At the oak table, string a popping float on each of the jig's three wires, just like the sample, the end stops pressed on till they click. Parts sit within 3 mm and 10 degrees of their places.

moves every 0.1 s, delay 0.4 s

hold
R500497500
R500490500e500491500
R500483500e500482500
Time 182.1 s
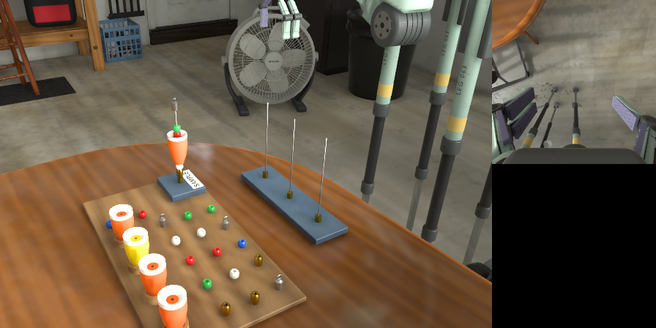C529 R516566549500600499455501590120e556526628

R500479500e500478500
R500481500e500480500
R500487500e500486500
hold
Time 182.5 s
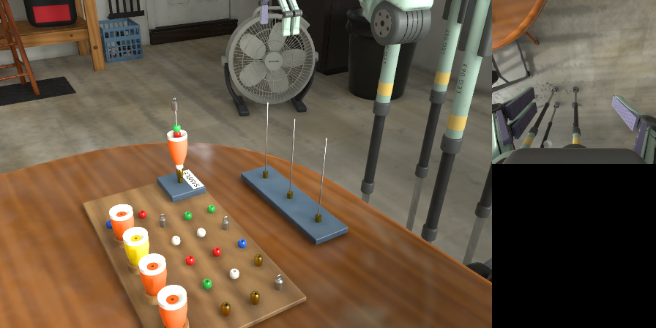C529 R516562549500600499455501590120e556522628

hold
hold
hold
hold
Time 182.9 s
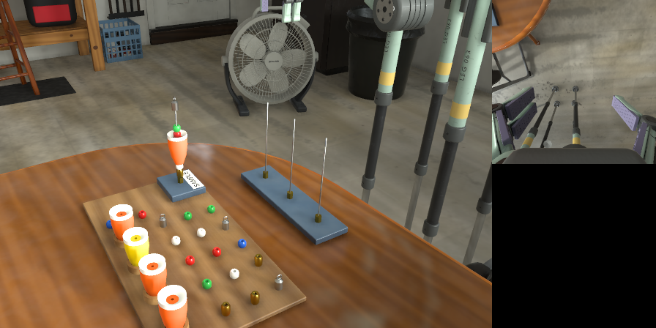C529 R516556549500600499455501590120e556516628

B505502502
B515505506
B527510511
B538514515
B546518519
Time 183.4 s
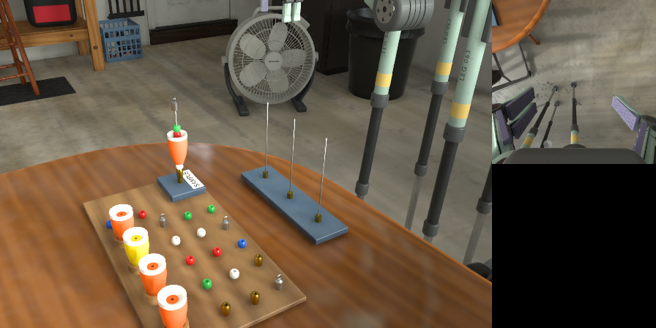C529 R516556549500600499455501589120e555516627

B553520521
B558522523
B559522524
B557522523
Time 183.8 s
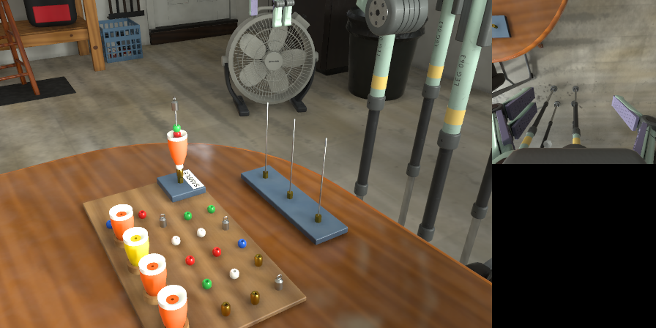C529 R506557531500600499451501587120e542516611

B553521522
B547518519
B537514515
B527510511
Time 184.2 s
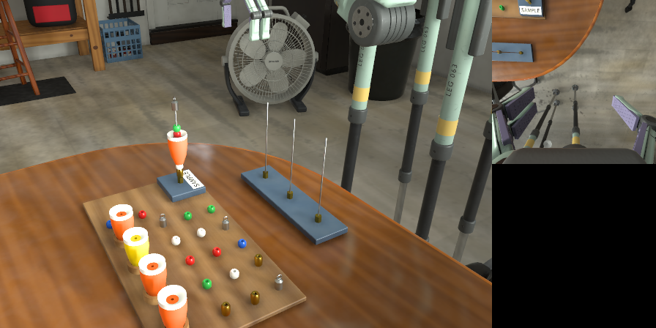C529 R492557501501600500445501584120e522516583

B515505507
hold
hold
hold
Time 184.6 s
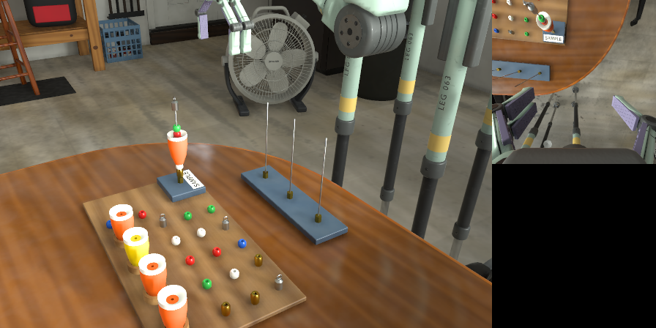C529 R483557479501600500441501581120e510516563

hold
hold
hold
R502501490500500500460
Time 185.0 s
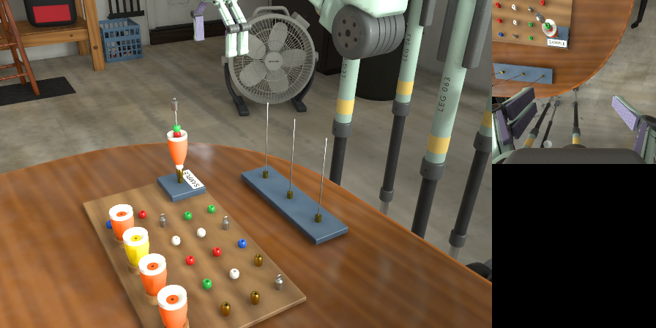C529 R483556478501600500441501581120e509516562

R504502478500501500460
R505505466500501500460e472501475
R506508459500501500460e466502468
R507511454500501500460
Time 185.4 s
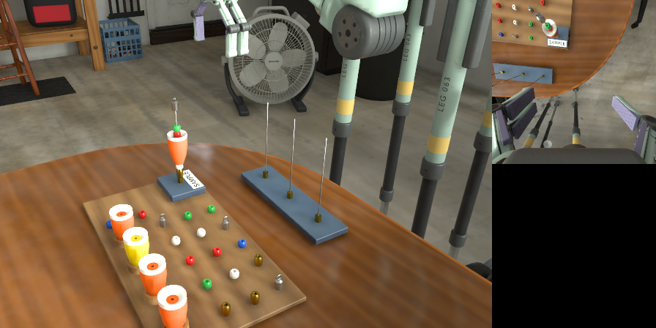C529 R483557477501600499441501581120e508516561

R508513453499501500460e470500460
R508516451499501501460e468507458
R507517453499501500460e474504457
R508518452499501500460e474509454
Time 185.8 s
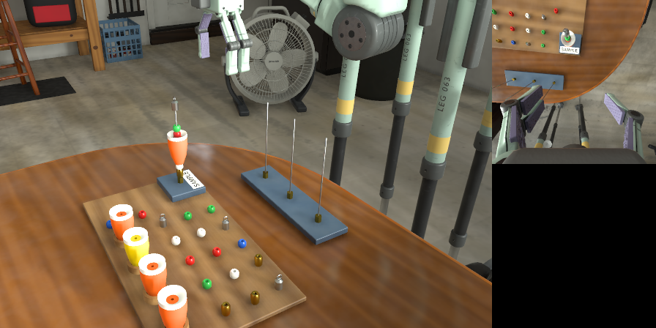C529 R486560460501600501442500582092e495514548

R508518454499501501463e475515453
R508520452499501500500e479512452
R508521452499502500500
R507520454
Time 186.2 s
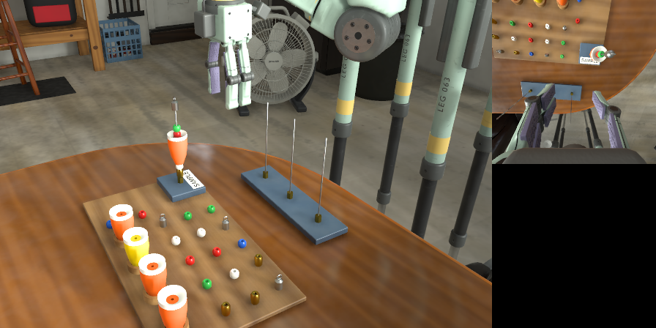C529 R489567439501600501444500583055e483517528

R507521454
R507522454499501500500
R507522453
R507521454499501501500
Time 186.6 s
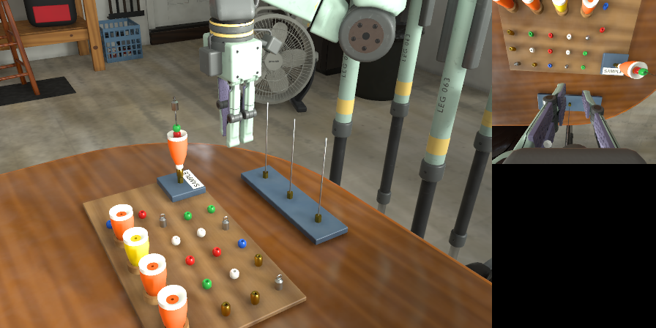C529 R493576418501600501446500584027e476520506

R507522454499501501500
R507523454499501500500
R507522454499501500500
R506519460498502500500
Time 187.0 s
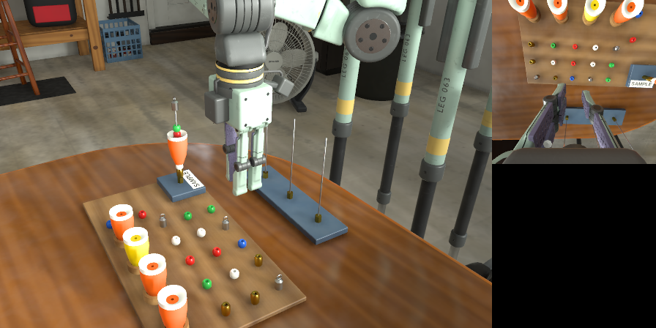C529 R496586398500600501447499585027e475524485

R504516466
R502512476499501501500
R502508485
R501504493
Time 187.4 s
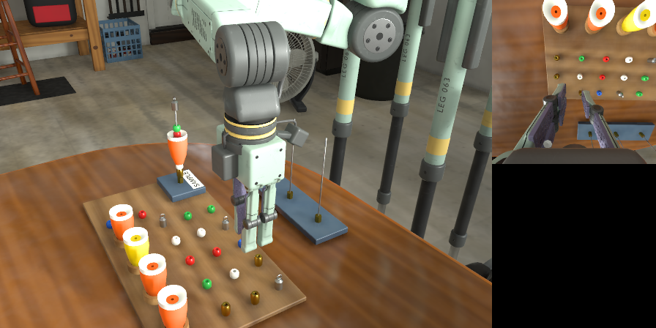C529 R499595379501600501448500586027e478530466

R499501498
hold
hold
hold
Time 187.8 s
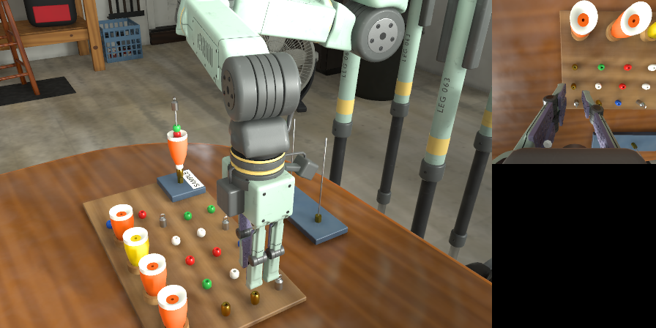C529 R500599371500600500449499586027e480532459

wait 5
R501509501
R502519502
R501523502
R500521501500501500497
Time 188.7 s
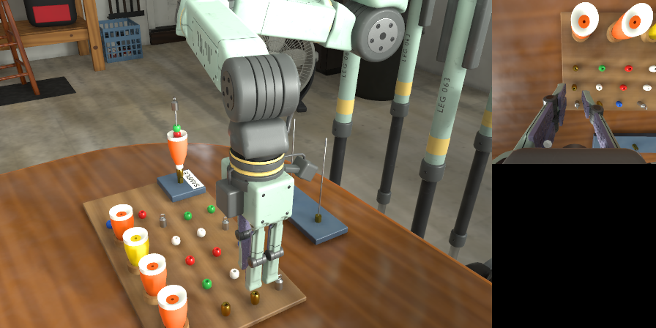C529 R500599371500600500449500586027e480532459

R500517500
R500513500500500500483
R500507500
hold
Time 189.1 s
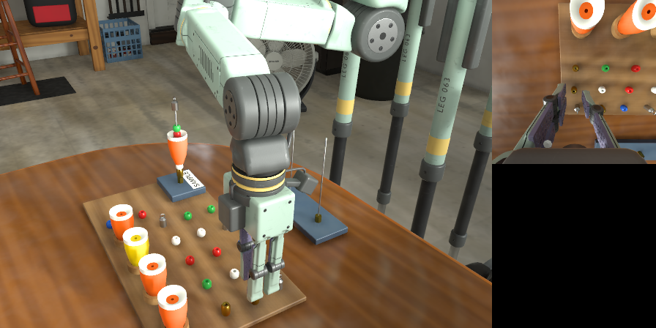C529 R500607372500600500449500586027e479536459

hold
R500500500
hold
hold
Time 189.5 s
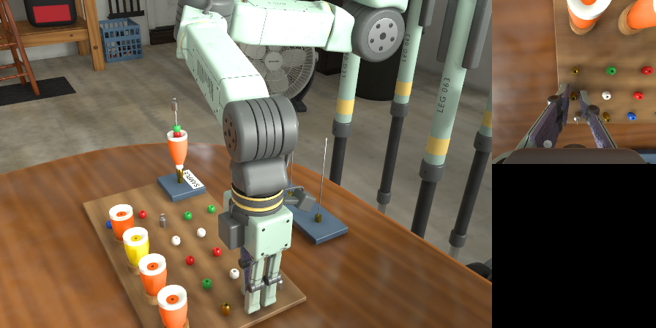C529 R500612372500600500450500586011e479538459

R501490501
R502478502
R504467507
R507461512
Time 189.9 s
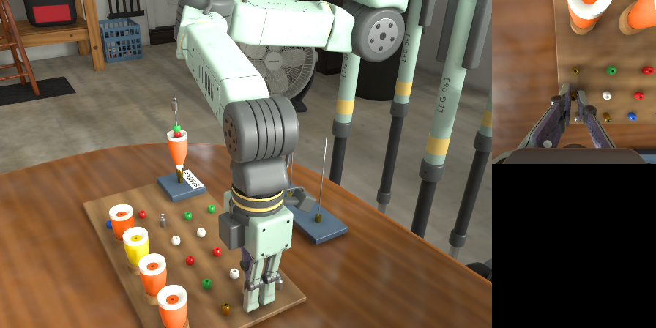C529 R500612372500600500450500586010e479538459

R511459518
R514460522
R516464526
R518466528
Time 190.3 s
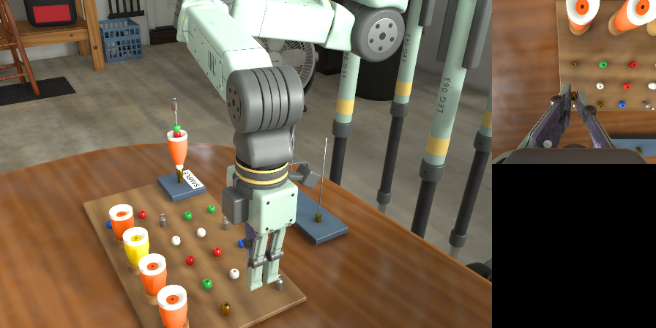C529 R502598375500600500450500586010e479531462

R519468531e498488521
R520470532e496496520
R521473534e497495520
R522475535
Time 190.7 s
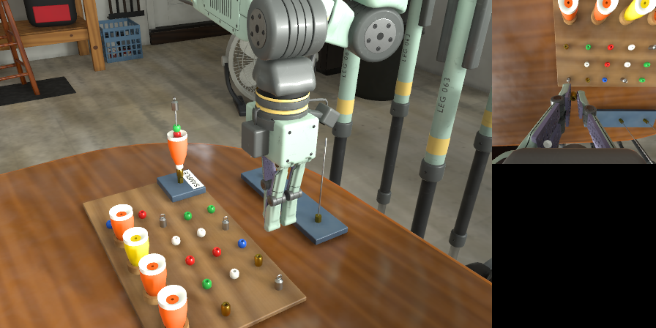C529 R509582386499600499450500586010e478522471

R523477536
R523480537
R521486533
R518492528
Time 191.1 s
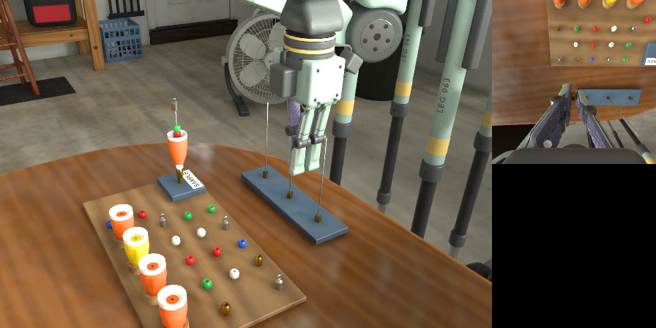C529 R518570400499600499450500586010e477518480

R513498520
R507501511
R503502505
hold
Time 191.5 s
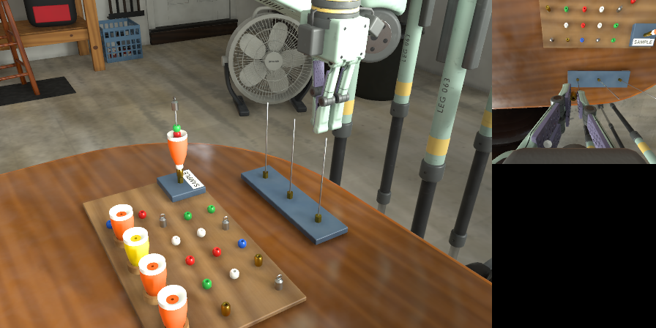C529 R528563415499600499450500586010e478514489

hold
hold
hold
hold
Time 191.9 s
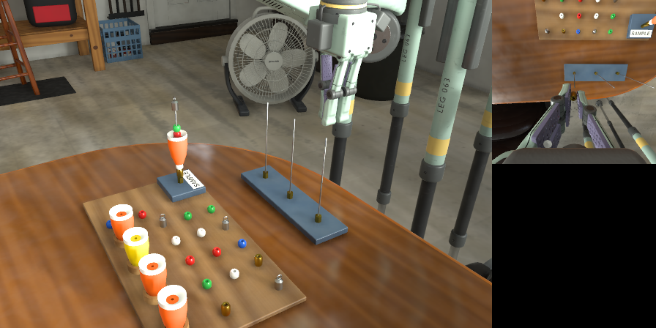C529 R529563418500600500450500586010e478514491

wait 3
R499503500
R497507500
R497511500
R499513501
R501512501
R500510500
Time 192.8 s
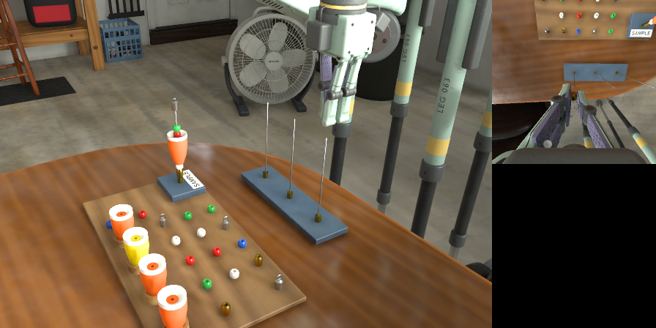C529 R529564418500600500450500586010e477515491

R500512500
R500517500
R500523499
R500528500
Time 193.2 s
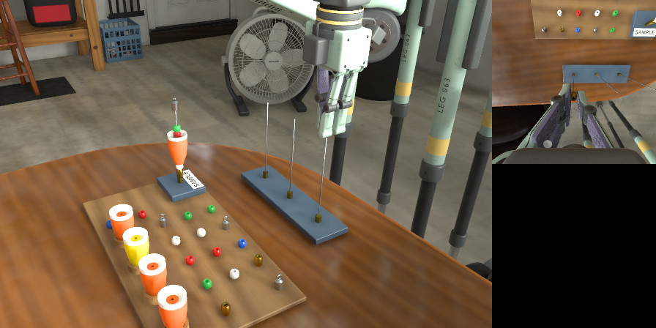C529 R529569418500600500450500586010e476517491

R500530500e497509498
R500529500
R500529500
R500529500
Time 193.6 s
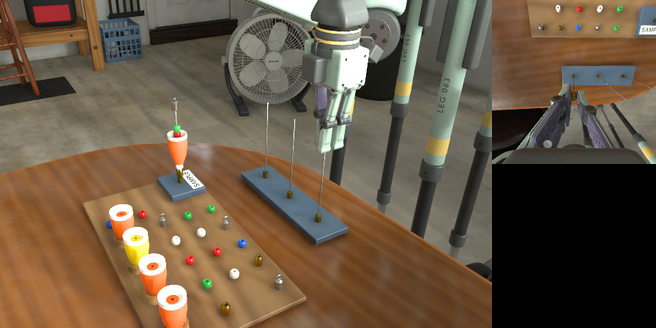C529 R529578418500600500450500586010e475521490

R500521500
R500512500500500500517
R500504500
R500502500
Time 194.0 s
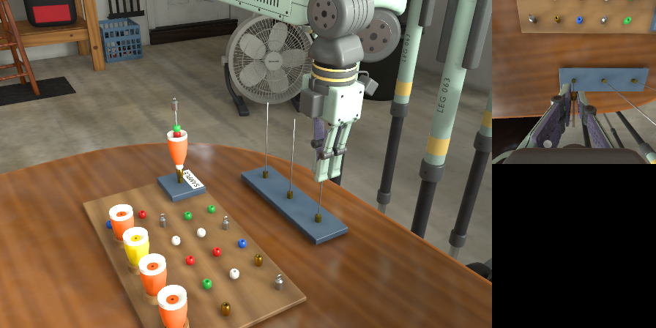C529 R529591418500600500450500586010e474526489

hold
hold
hold
hold
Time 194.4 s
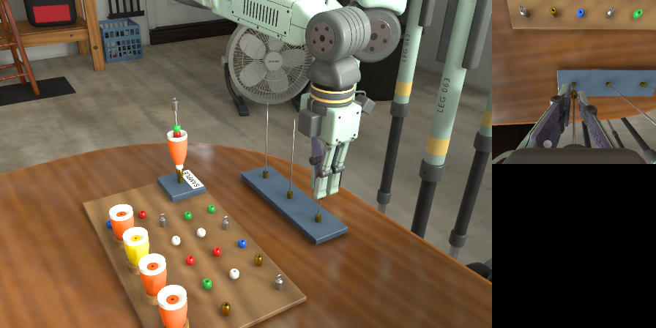C529 R529596418500600501450499586018e473527488

hold
R491498495
R481497488
R474497481
R471498477
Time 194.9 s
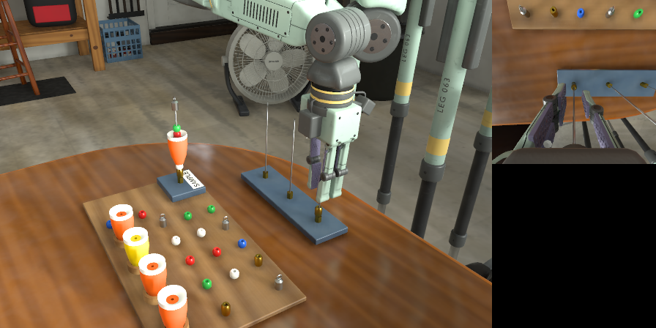C529 R529596418500600500450500586027e473527488

R470500474
R471502473
R472503471
R472505471
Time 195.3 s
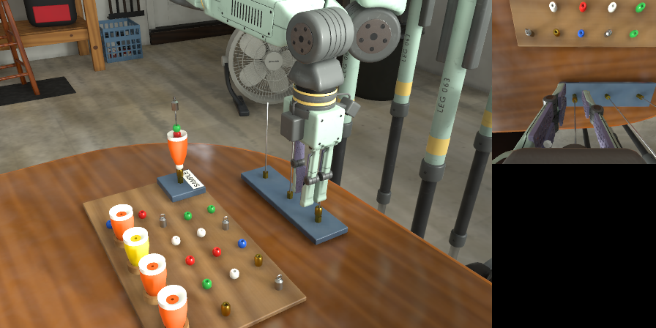C529 R518595410500600501450500587027e473529488

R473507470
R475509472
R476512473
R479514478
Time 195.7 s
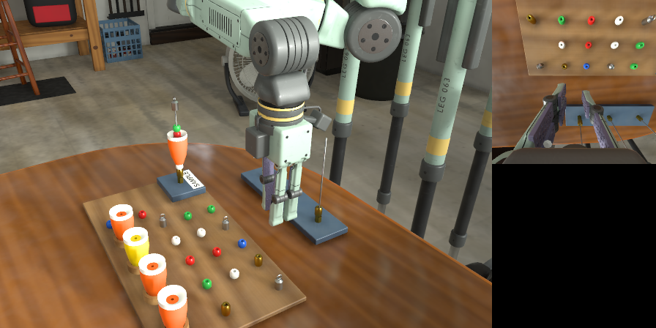C529 R506597398500600501450499587027e473532481

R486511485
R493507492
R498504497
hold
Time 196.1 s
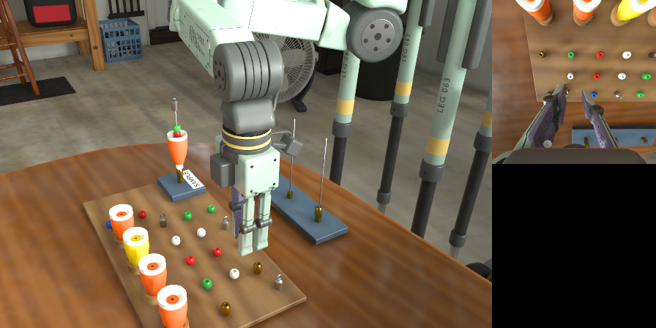C529 R495602387500600501450499586027e474536474

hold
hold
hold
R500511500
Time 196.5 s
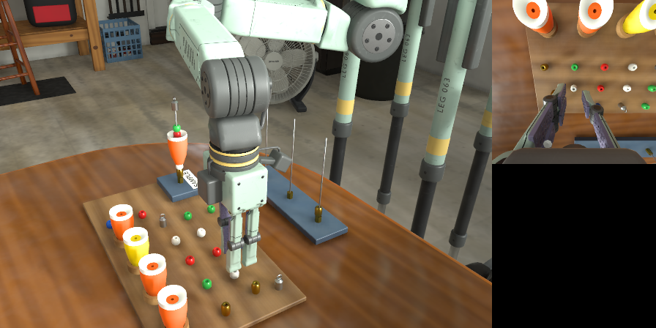C529 R493604384500600501450499586027e474537472

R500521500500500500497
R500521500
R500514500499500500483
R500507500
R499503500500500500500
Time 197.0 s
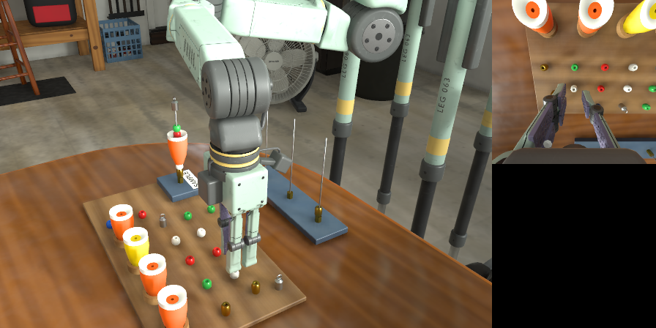C529 R493607385500600501450499586027e474539472

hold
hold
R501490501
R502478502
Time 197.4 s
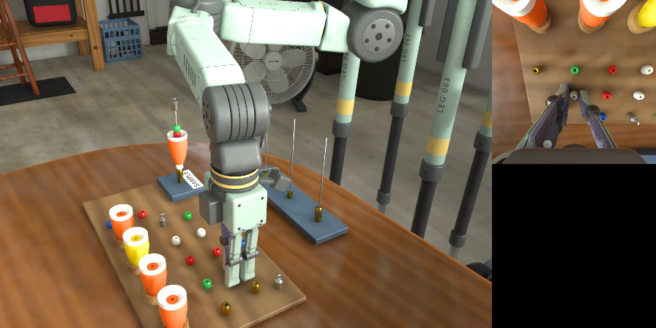C529 R493612385500600500450500586012e473541472

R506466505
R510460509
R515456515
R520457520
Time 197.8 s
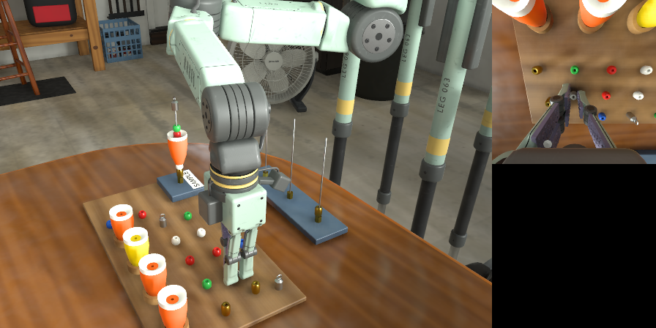C529 R493609385500600500450500586012e473539473

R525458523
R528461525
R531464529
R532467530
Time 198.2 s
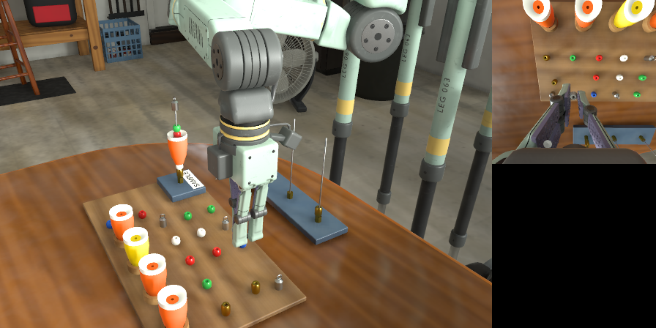C529 R499592390500600500450500586012e474529478

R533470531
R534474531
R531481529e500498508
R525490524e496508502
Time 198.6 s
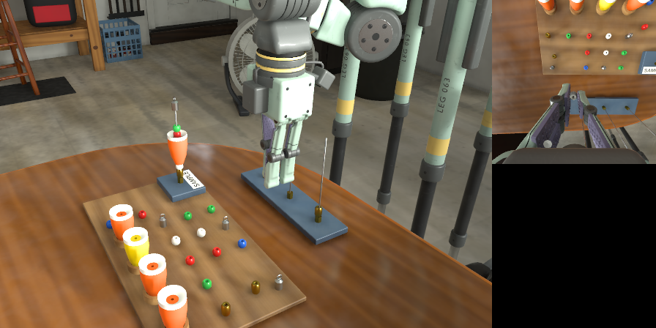C529 R511575401499600499450500586012e476519485

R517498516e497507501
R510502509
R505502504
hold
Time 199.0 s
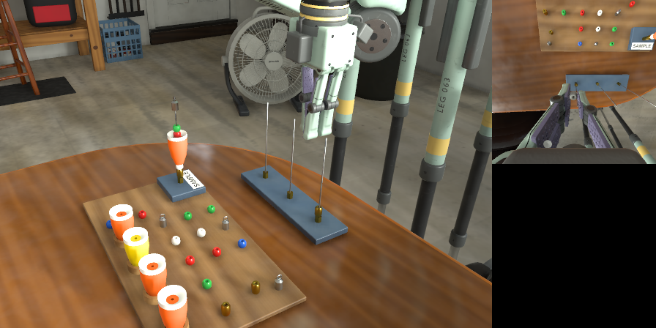C529 R525565414499600499450500586011e477517489

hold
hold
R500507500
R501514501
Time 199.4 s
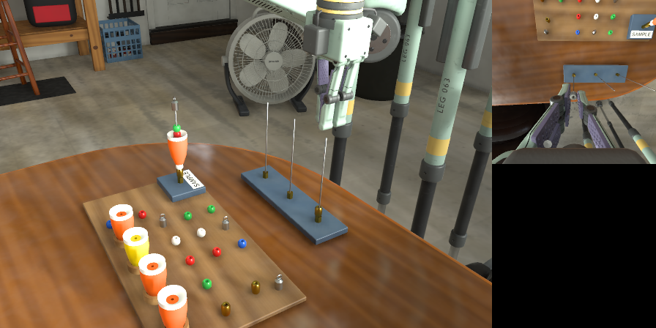C529 R529565418500600500450500586011e476518490

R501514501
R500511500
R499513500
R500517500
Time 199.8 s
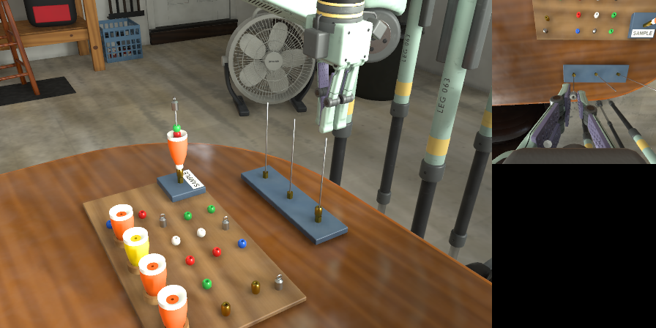C529 R529568418500600500450500586011e476519490

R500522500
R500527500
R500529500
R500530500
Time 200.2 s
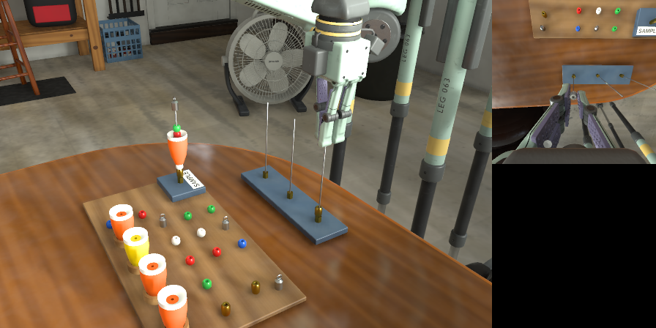C529 R529574418500600500450500586011e475522489

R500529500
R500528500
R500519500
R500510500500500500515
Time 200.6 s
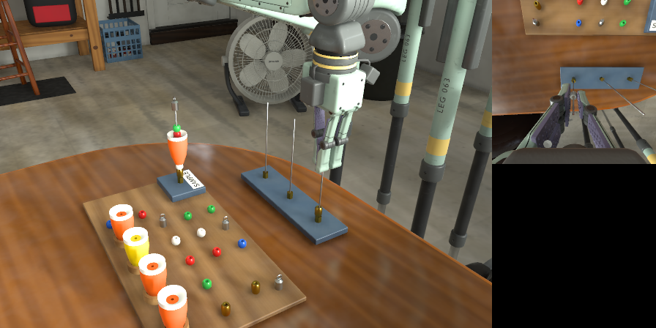C529 R529587418500600500450500586011e473527489

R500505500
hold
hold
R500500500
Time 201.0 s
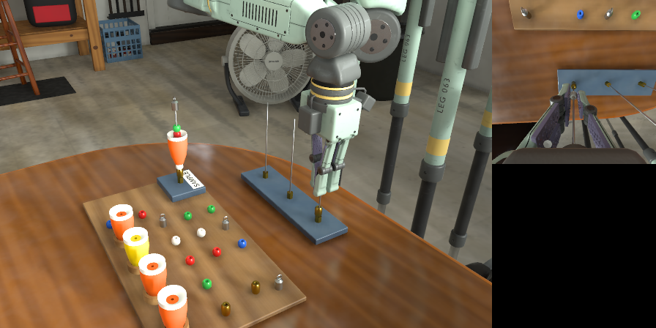C529 R529596418500600501450499586012e472531488

hold
hold
hold
hold
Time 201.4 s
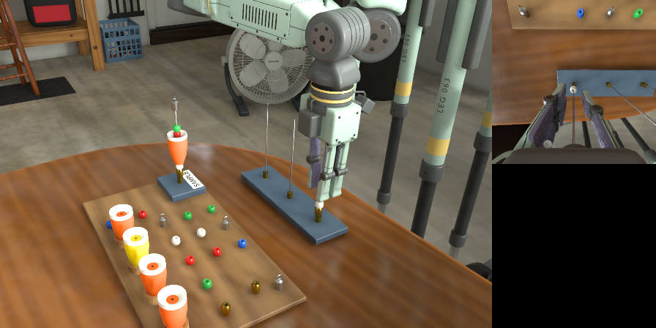C529 R529596418500600500450500586027e472531488

R492498494500500500525
R482496487
R474495479
R469495473
R466494468
R465494465
R466494463
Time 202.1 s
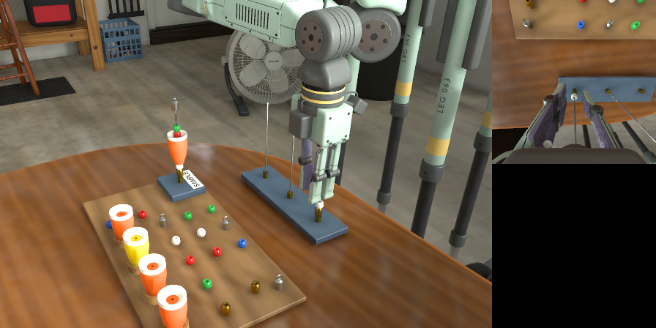C529 R522595412500600500450500586027e472532487

R466495461
R467496462
R467496462
R467496461
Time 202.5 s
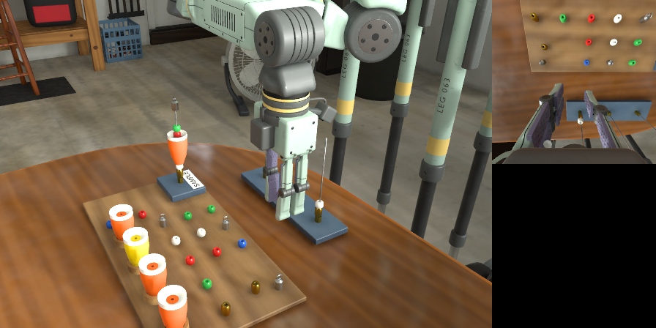C529 R507592397501600501450500586044e473533481

R468498461
R467500461
R468503462
R472506466
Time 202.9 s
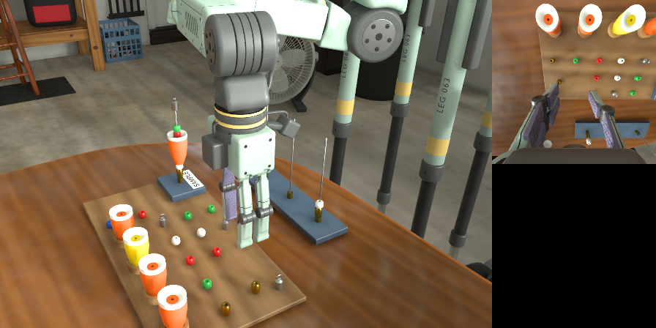C529 R492591381501600501450499586052e476534469

R478507474
R485506483
R492505490
hold
